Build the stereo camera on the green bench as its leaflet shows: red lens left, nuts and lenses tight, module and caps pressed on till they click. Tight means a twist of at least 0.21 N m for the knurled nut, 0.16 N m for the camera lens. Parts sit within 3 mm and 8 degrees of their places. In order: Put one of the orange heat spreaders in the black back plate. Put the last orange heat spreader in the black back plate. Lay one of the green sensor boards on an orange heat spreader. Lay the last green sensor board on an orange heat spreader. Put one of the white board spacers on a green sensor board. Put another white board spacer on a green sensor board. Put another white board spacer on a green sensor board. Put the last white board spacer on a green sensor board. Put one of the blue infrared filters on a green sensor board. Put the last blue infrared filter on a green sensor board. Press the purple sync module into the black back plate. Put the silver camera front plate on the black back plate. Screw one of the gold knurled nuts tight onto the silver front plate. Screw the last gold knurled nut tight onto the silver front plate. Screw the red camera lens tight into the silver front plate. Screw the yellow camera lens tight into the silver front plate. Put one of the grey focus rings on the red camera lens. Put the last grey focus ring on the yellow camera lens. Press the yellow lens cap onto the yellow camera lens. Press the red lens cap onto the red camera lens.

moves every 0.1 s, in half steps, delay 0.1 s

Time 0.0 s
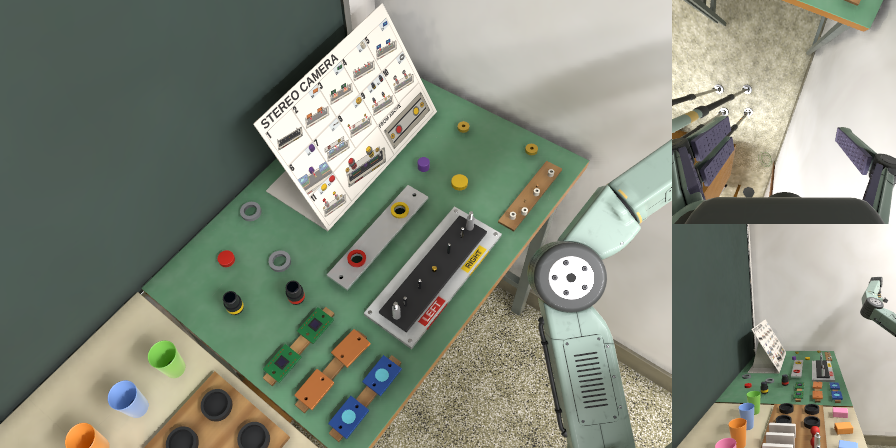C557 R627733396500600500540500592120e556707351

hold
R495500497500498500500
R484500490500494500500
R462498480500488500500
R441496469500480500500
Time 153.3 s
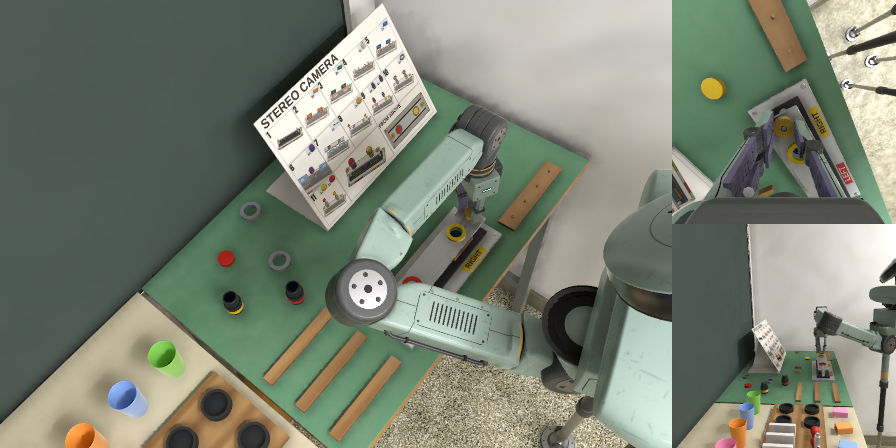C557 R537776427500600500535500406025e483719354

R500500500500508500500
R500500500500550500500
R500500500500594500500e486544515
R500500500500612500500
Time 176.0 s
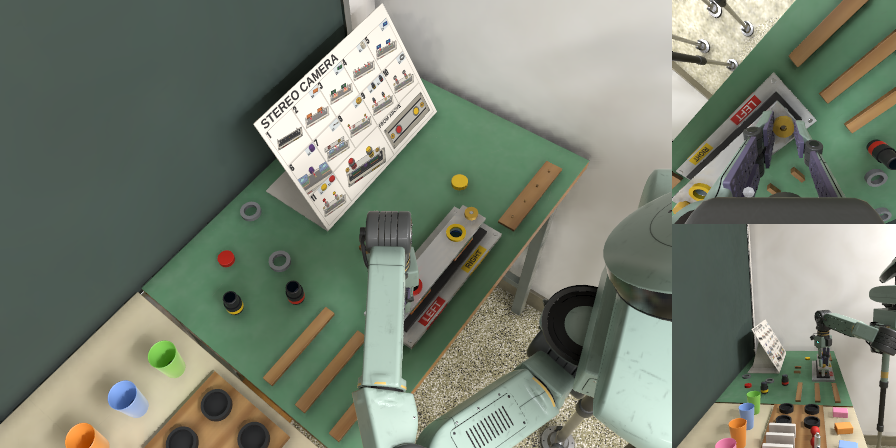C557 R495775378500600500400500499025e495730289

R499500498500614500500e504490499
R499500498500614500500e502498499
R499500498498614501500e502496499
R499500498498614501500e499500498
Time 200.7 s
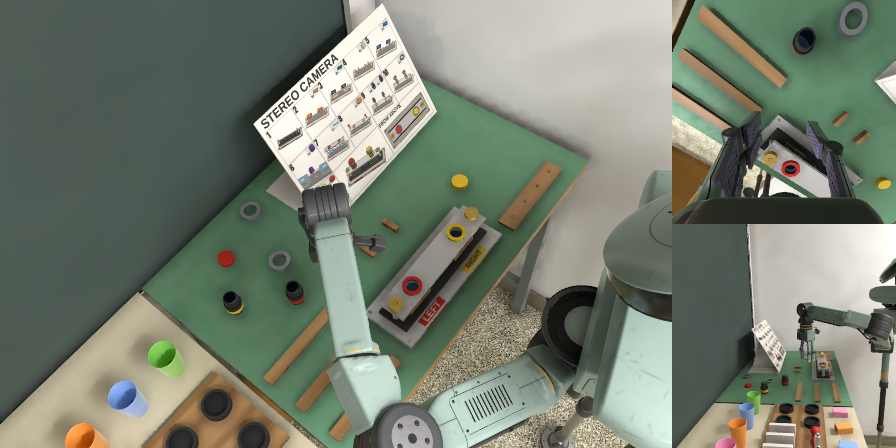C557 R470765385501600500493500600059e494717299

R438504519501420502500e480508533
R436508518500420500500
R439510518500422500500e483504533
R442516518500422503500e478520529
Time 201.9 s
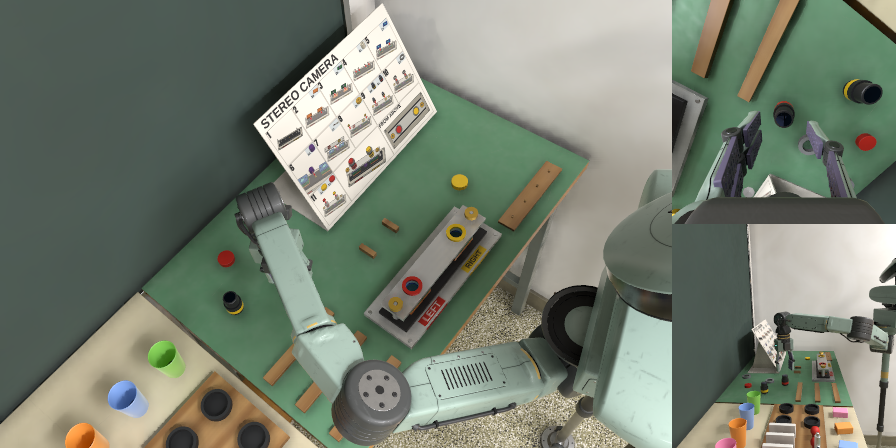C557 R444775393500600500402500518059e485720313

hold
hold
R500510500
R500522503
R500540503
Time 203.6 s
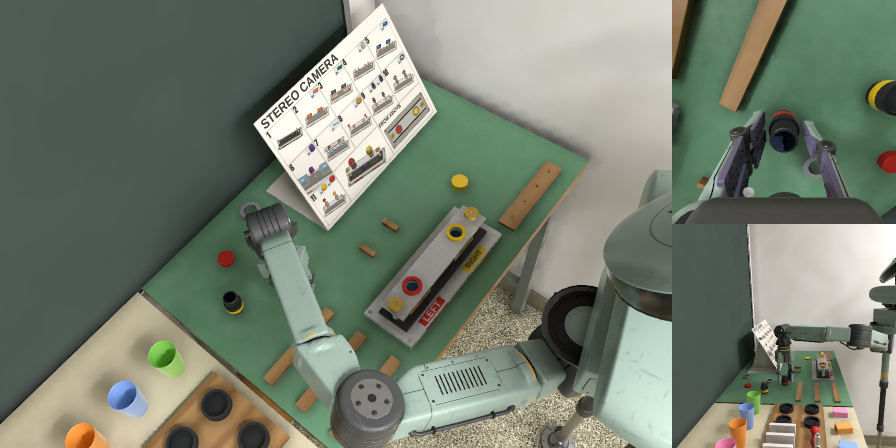C557 R444790393500600500402500518043e483727312

hold
hold
hold
hold
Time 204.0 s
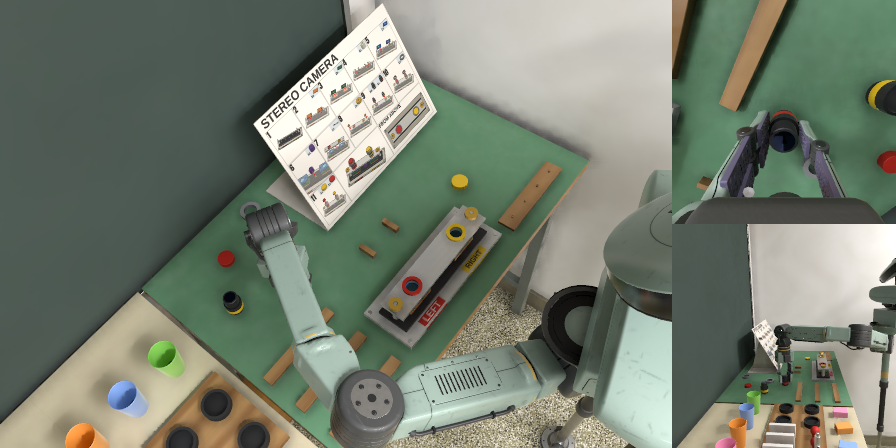C557 R444790393500600500402500518036e483727312

hold
R500488500
R502476499500494500500
R511462498500472500500
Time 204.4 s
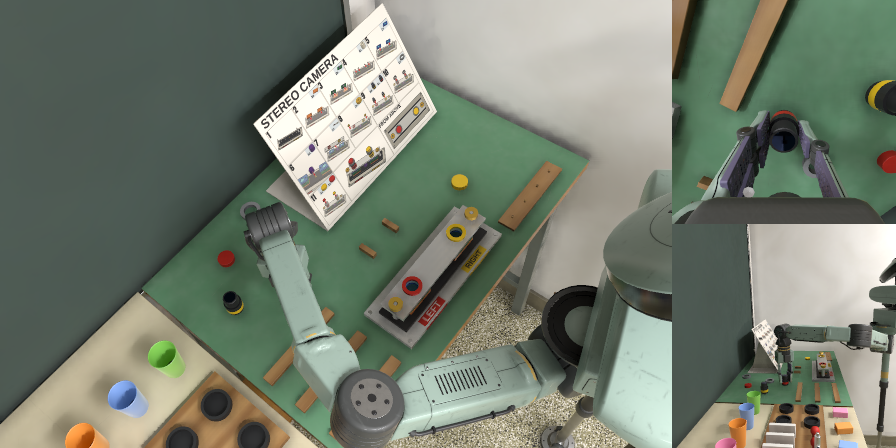C557 R444789393500600500402500518036e483727312

R524452498500448500500
R543452498500432500500e513482484
R557456496500422500500e513488478
R563466494500422500500e510498475
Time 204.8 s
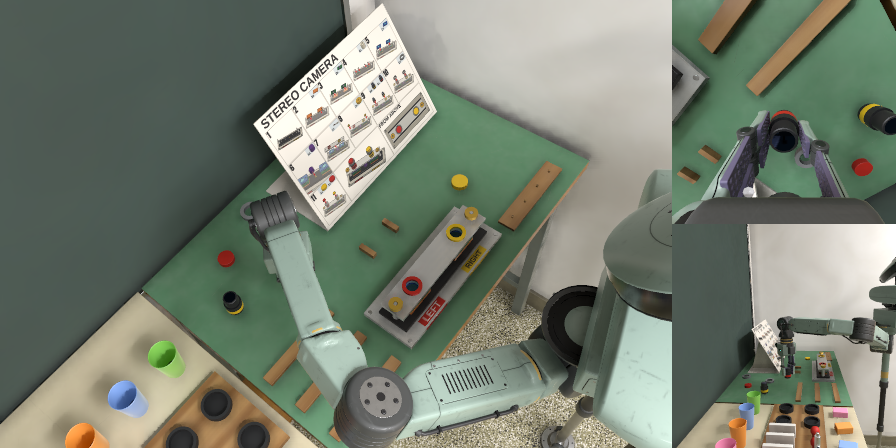C557 R450779393500600500401500483036e486721310

R569468494499418498500e515486477
R570474493500420497500e513490481
R571476494500420497500e514490480
R571478494499418498500e510496484
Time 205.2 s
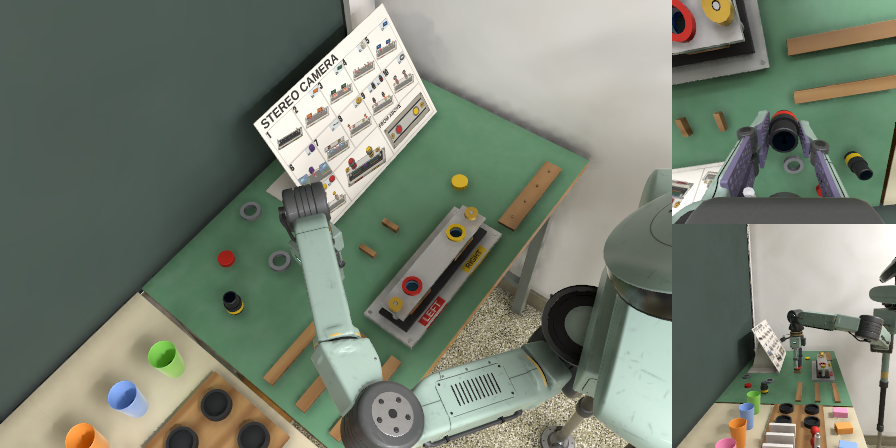C557 R466772391499600500434500425036e490719303

R571476494499418498500e512488487
R571478494500420497500e510494487
R574478494502418499500e509494489
R574480494500418500500e506498492
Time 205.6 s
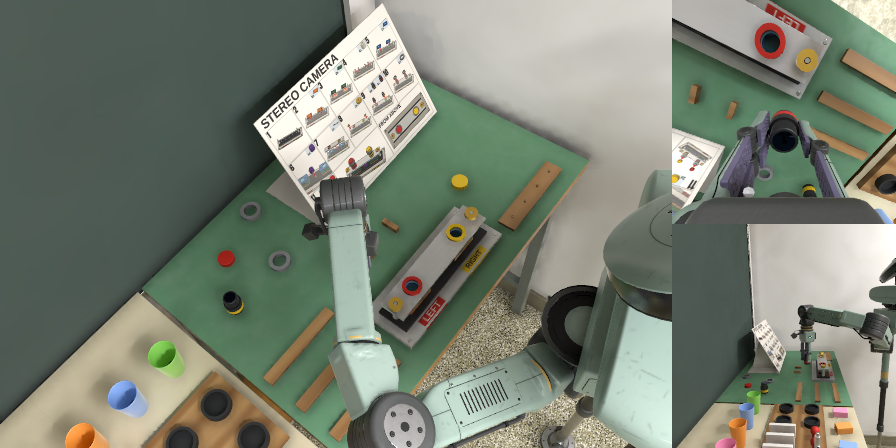C557 R480768390500600500482500402036e492717301

R573484496499420498500e510486494
R571492494500422497500e508490493
R566498494500428497500e502500496
R551512495500436497500e496510498
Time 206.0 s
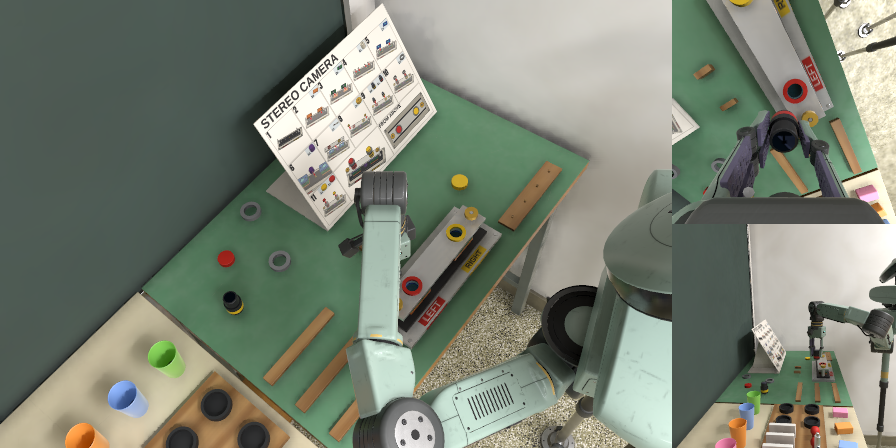C557 R497764388499600500548501412036e494715299

R533522498499450498500e499504498
R516522500499470498500
R504516499500486500500
R500510500
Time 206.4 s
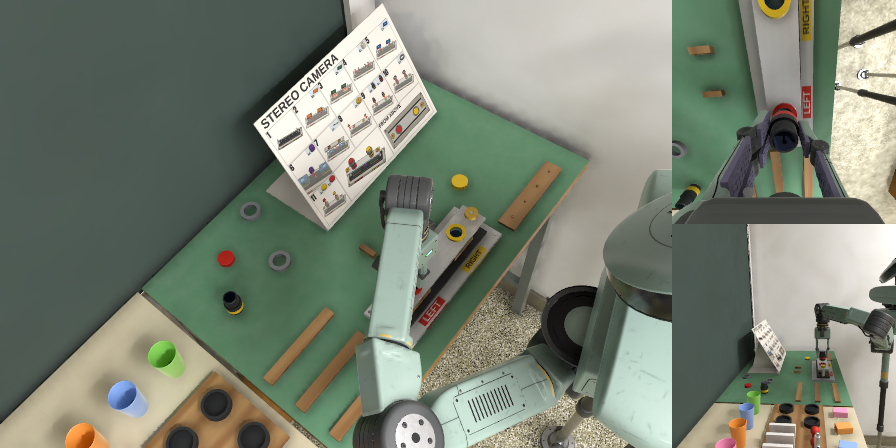C557 R504768388500600499572500430036e494715299

R500504500
R500502500
hold
hold
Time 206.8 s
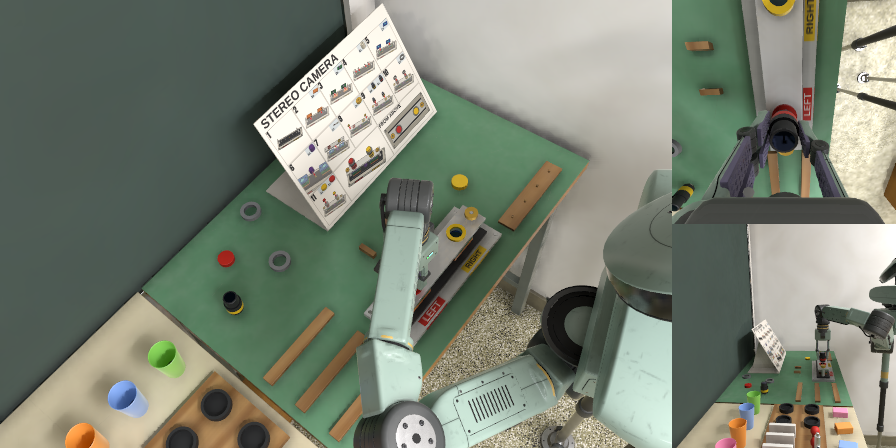C557 R504769388500600500573500432036e494715298

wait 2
R503504500
R503510500
R500510500
R500508500
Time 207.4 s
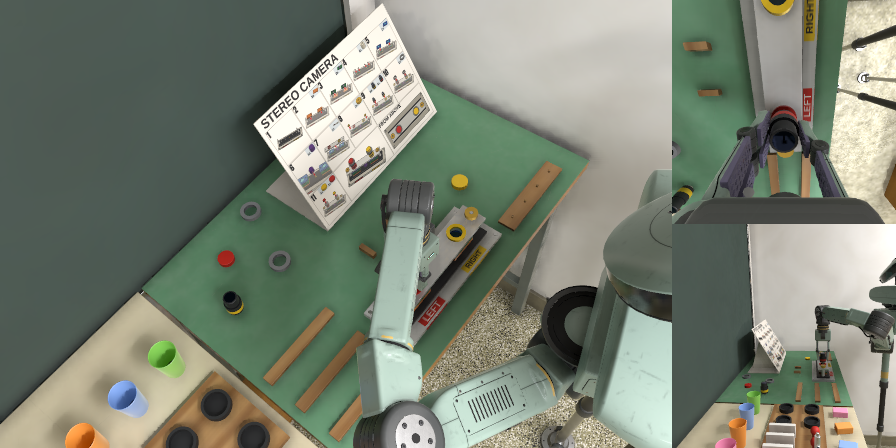C557 R504771388500600500573500432036e494716298

R500506500
R500504500
R500502500
R500502500502500499500
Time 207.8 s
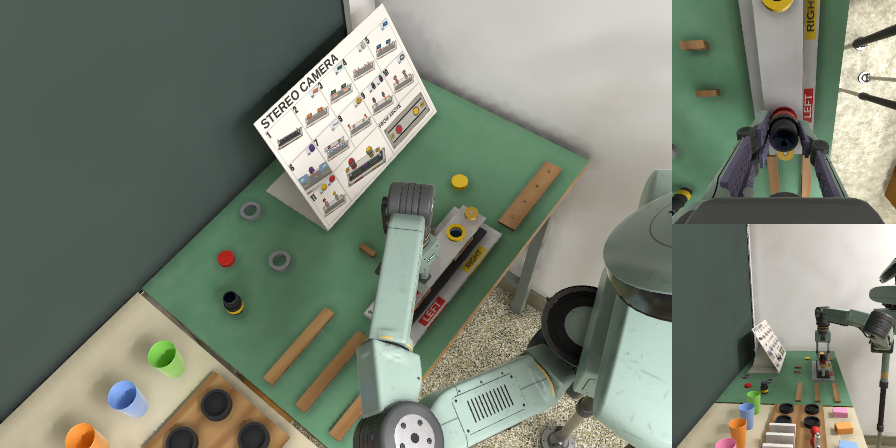C557 R504772388499600500573500432036e494716298

R501502502
hold
R501502502500508500500
R501502502500546500500
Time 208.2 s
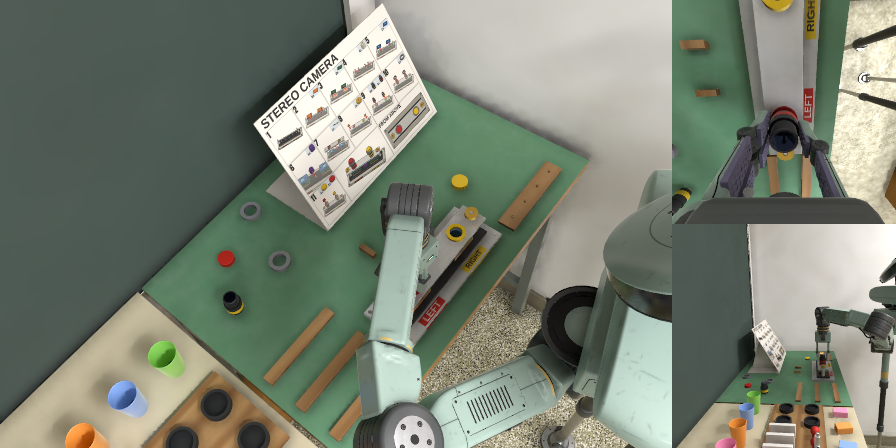C557 R504772388500600500573500432036e494716298

R500502500502588499500
R500502500502608499500e468566512
R501502502500612500500e470558515
R501502502500614500500e487526509
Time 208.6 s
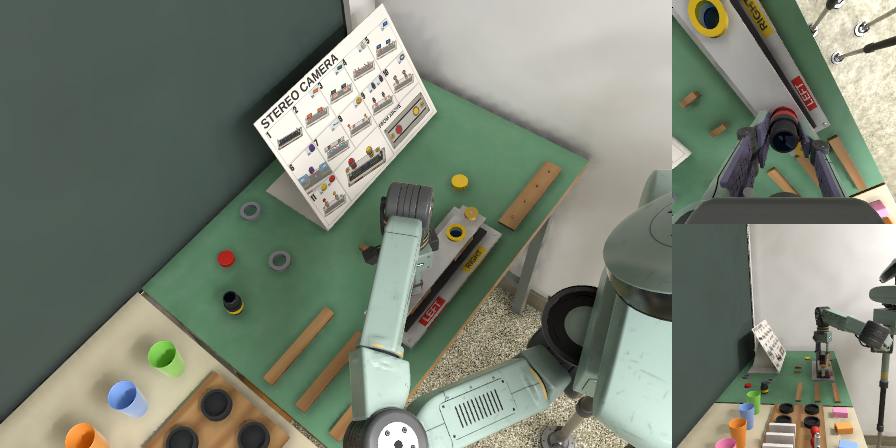C557 R504772388500600500517500401036e489725300

R501502502500612500500e500498500
R503502500500610500500e498504501
R503502500500610500500e498504501
R503502500500610500500e503494497
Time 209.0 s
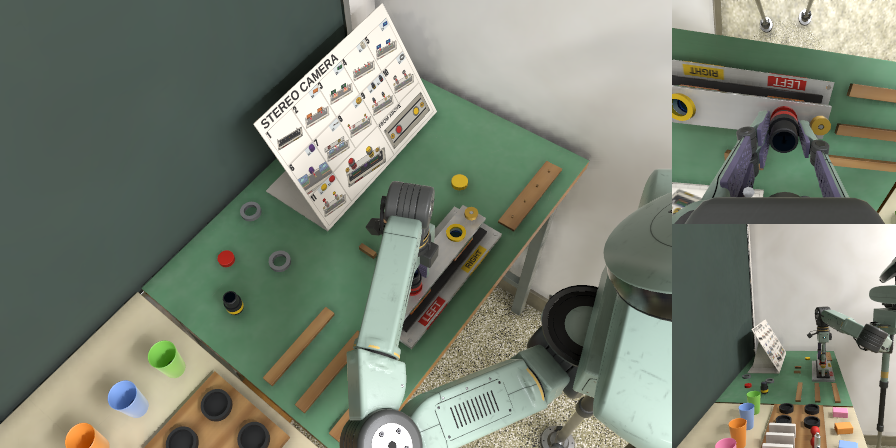C557 R504772388500600500438500421036e488728301

R502502499500614500500e498506501
R502502499500612500500e498506501
R502502499500614500500e503494500
R502502499500612500500e500502503
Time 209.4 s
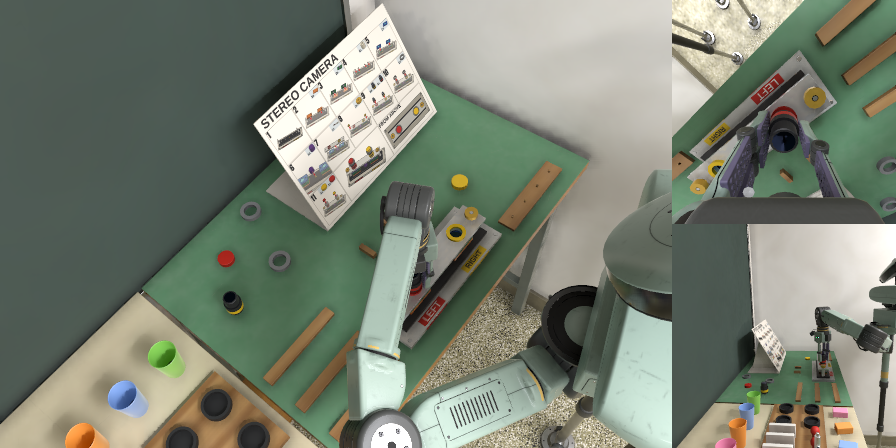C557 R504772388500600500400500495036e488729301

R502502499500612500500e500502500
R502502499500612500500e502498499
R500502497500608500500e500502500
R500500497500612500500e501500502
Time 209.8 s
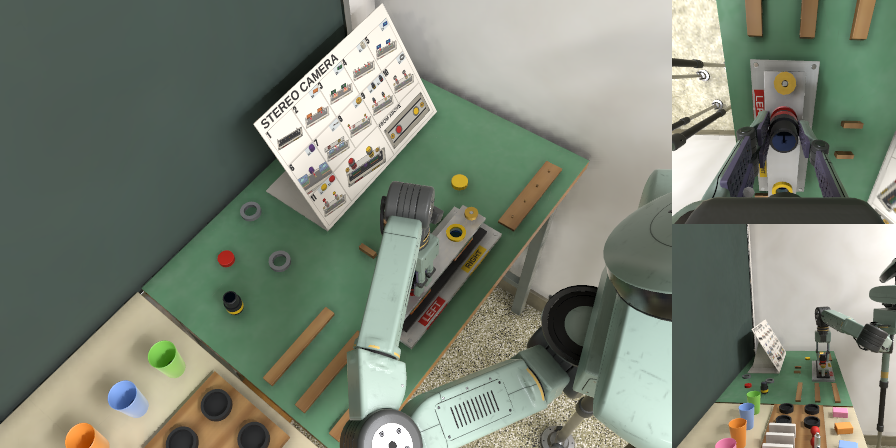C557 R504772388500600500430500571036e488728301

R500500497500610500500e500502500
R500500497500612500500e500502500
R500500497500612500500e505492496
R499500498500610500500e500500500
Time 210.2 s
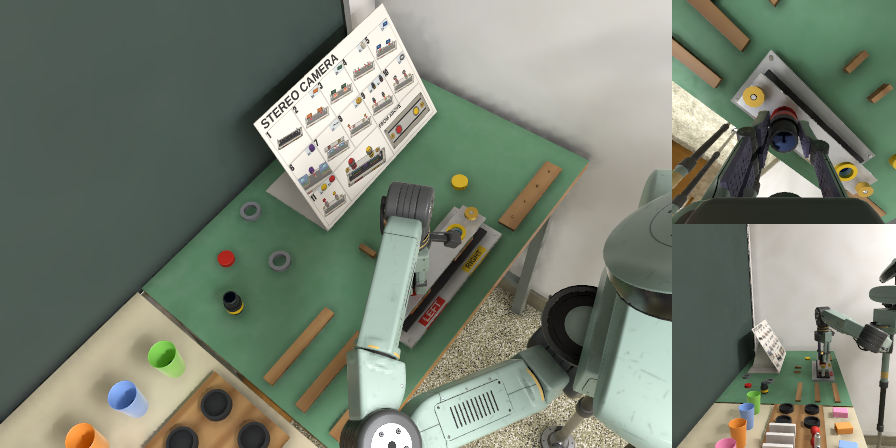C557 R504772388500600500507500600036e488729301

R499500498501610502500e499506498
R499500498501612502500e503496497
R499500498500606500500e500502500
R499500498500586500500
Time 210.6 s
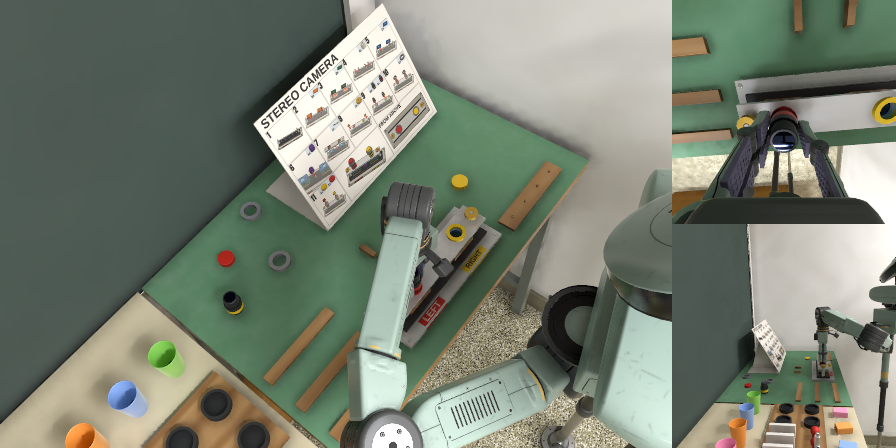C557 R504772388500600500578500563036e488728300

R500500500500562500500
R500500500500530500500
hold
hold
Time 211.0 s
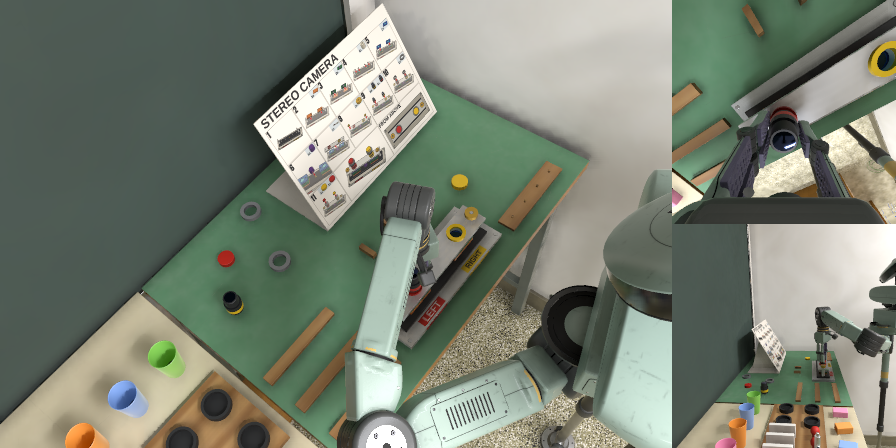C557 R504772388500600500596500530036e486732302

R500500500500500500515
R500500500500500500509
hold
hold
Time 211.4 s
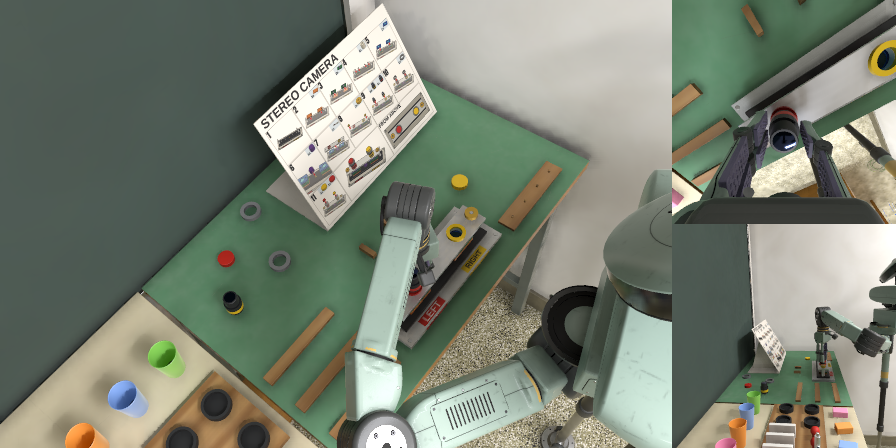C557 R504772388500600500596500529045e486732302

R500502500500492500500
R500502500500454500500
R500500500500412500500e522450486
R500498500500394500500
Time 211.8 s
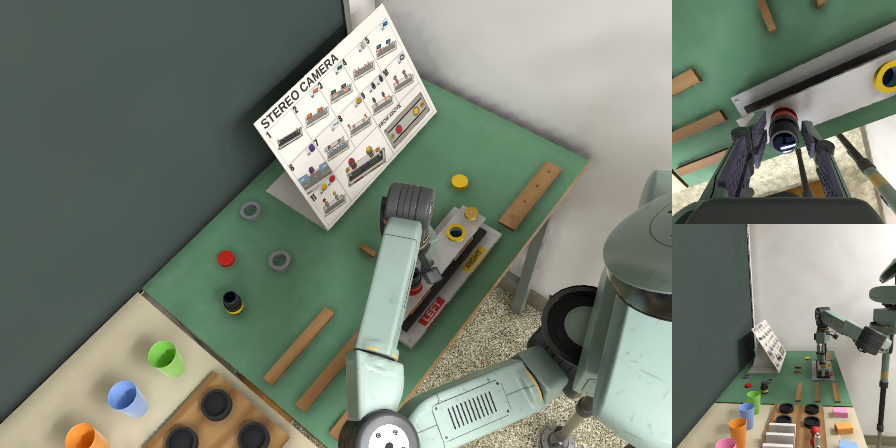C557 R504773388500600500586500552045e487730301

R500498500500390500500
R500500500500390500500e519464492
R500500500500388500500e509484495
R501500502502392499500e503496497
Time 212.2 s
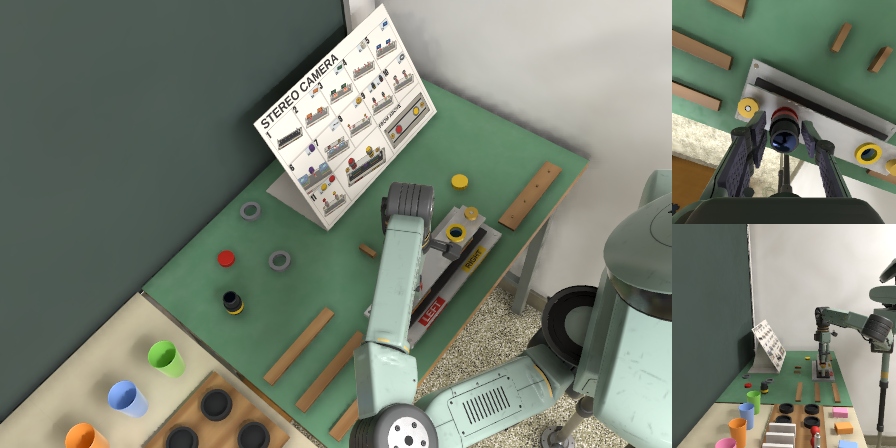C557 R504772388500600499519501598045e492719299

R501500502501388502500e499504498
R500500500500388500500e497506500
R500500500500392500500e502498499
R500500500500390500500e499502498
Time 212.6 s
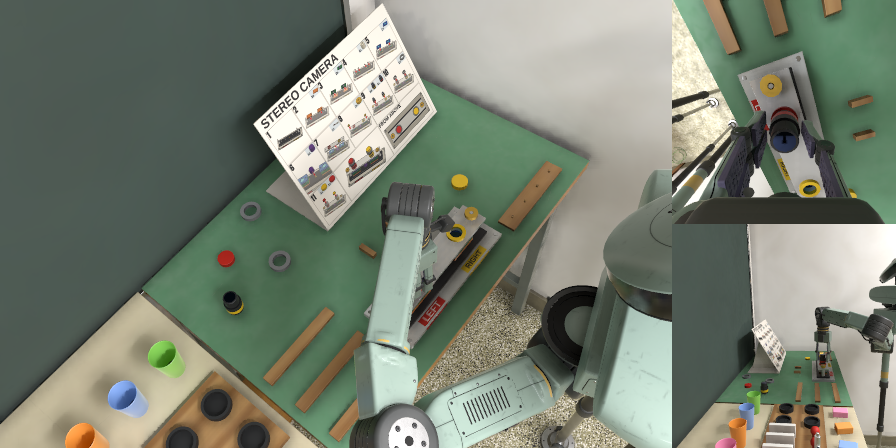C557 R504772388500600500440500580045e493719299

R500500500500388500500e496508501
R498500501500390500500e500500500
R498500501500390500500e500500500
R500500500500390500500e497506500
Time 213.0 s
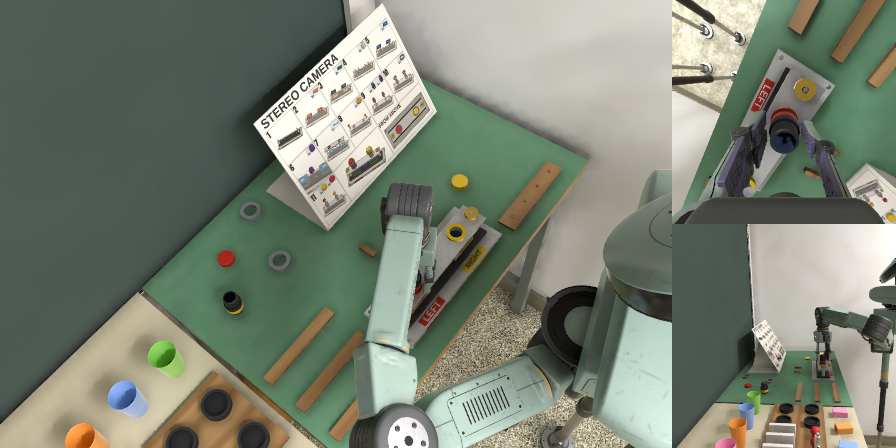C557 R504772388500600500400500508045e492719299

R500500500500390500500e503494497
R500500500500390500500e503494500
R500500500500388500500e498502501
R499500498500388500500e502500499
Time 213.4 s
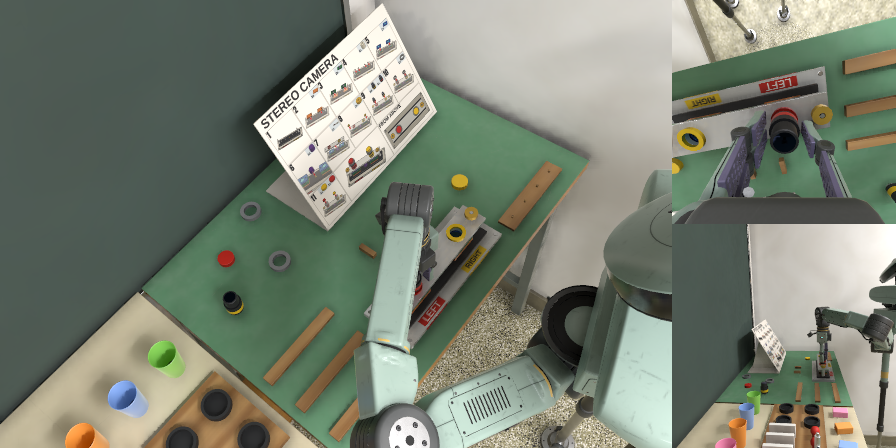C557 R504772388500600500428500431045e493718299

R499500498500390500500e502498499
R500500500500390500500e496506501
R500500500500388500500e498502501
R500500500500388500500e503498500
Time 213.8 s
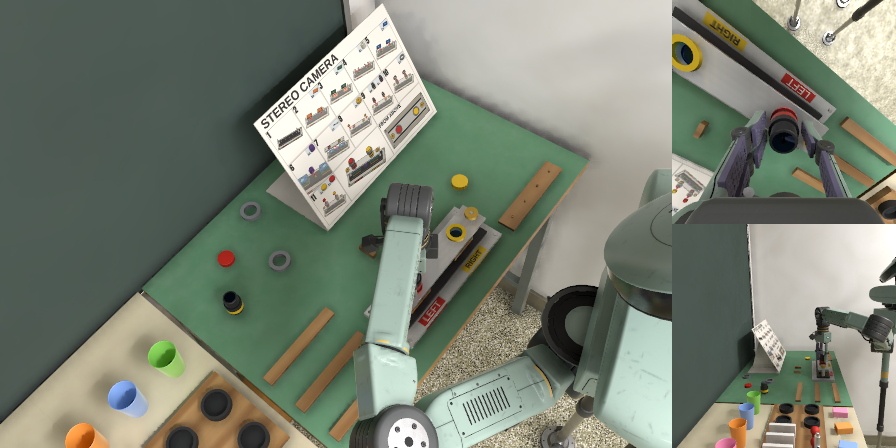C557 R504772388500600500502500400045e492719298

R500500500500392500500e504494499
R500500500500416500500e500500500
R499500498500444500481
R500500500500470500500
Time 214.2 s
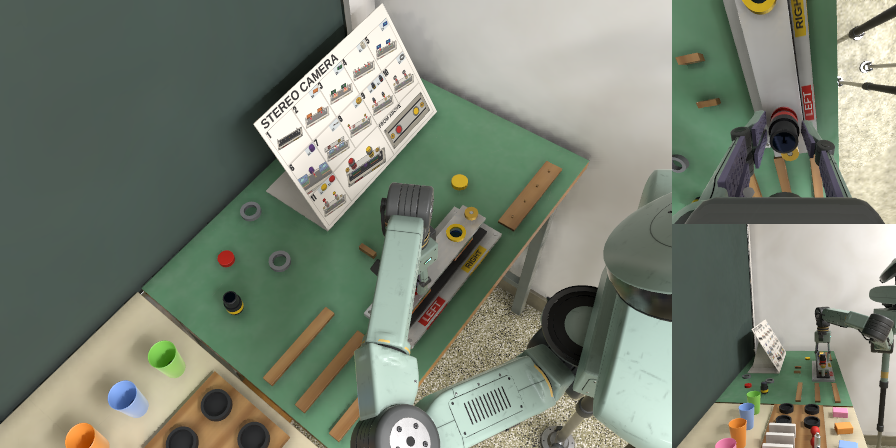C557 R504772388500600500567500426045e493718298

hold
hold
R500500500
hold
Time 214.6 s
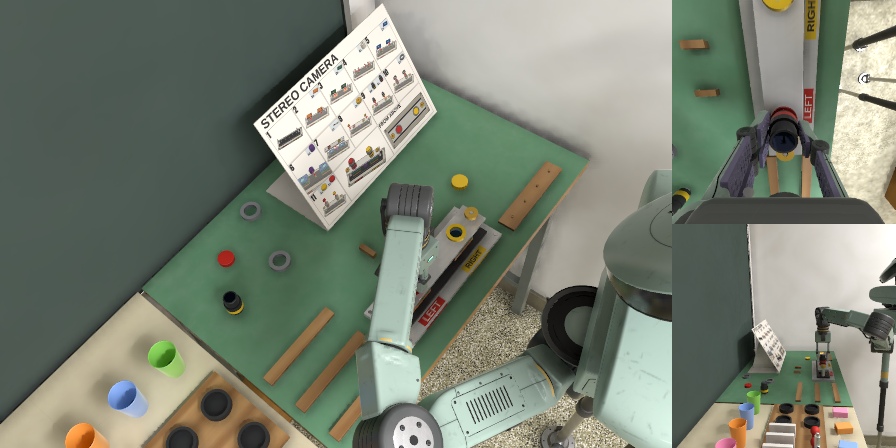C557 R504772388500600500573500432036e494717298

hold
hold
R500500500500508500500
R500500500500546500500e481532506
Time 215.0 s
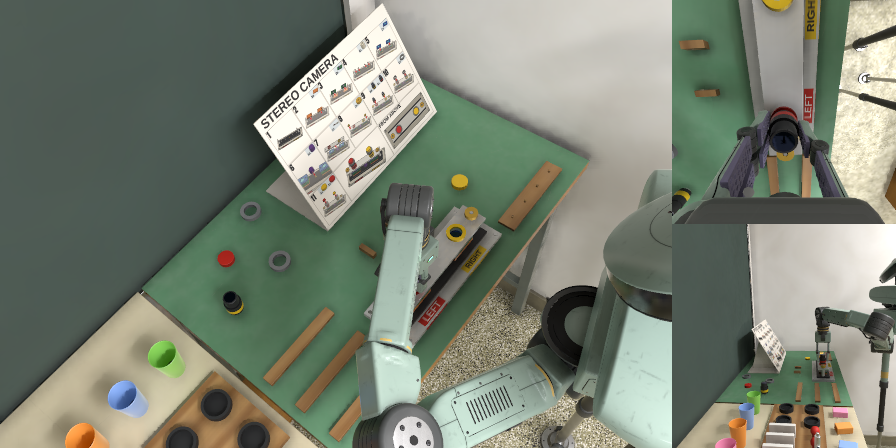C557 R504772388500600500573500432036e494717298

R500500500500588500500
R500500500500606500500
R501500502500610500500e481540511
R501500502500610500500e492516507
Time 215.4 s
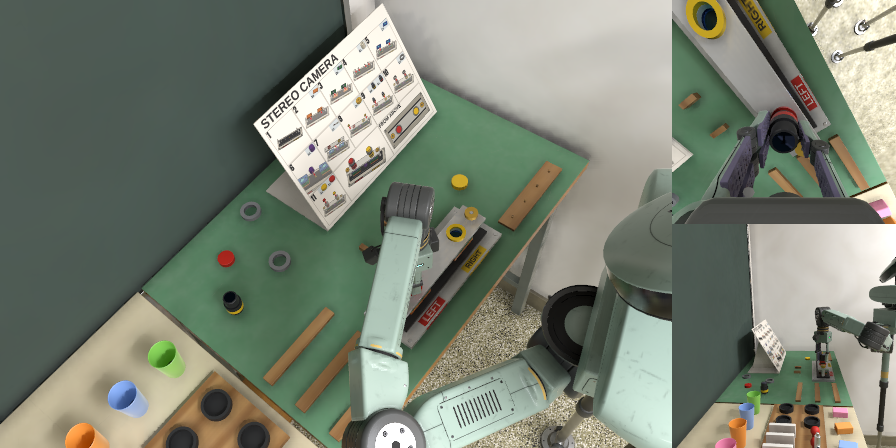C557 R504772388500600500516500401036e489726300

R501500502500610500500e500500503
R500500500500612500500e500502503
R502500499500610500500e498506504
R503500500500612500500e503494500
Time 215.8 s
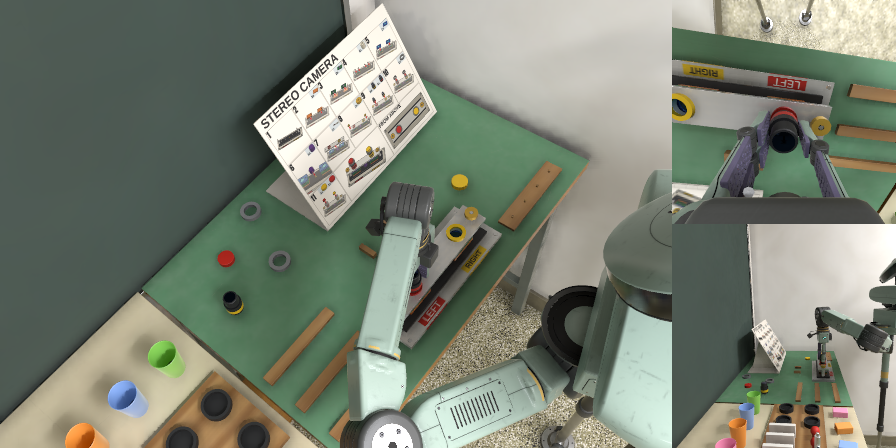C557 R504772388500600500437500422036e488728300

R503500500500610500500e500498500
R502500499500612500500e498502501
R502500499500612500500e503494497
R502500499500612500500e500502503
